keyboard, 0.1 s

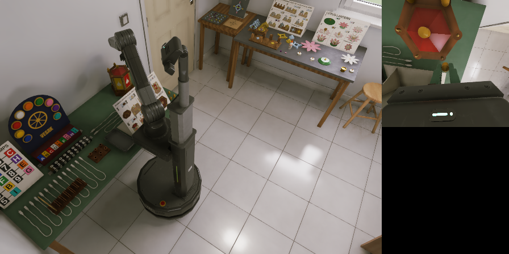R -461 1221 1576, 0 100 0, 33 0 94, 17. Base. Camera 1469, 1 78 62, 100 -1 0

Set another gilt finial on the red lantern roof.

> a4 f4 s1 x17
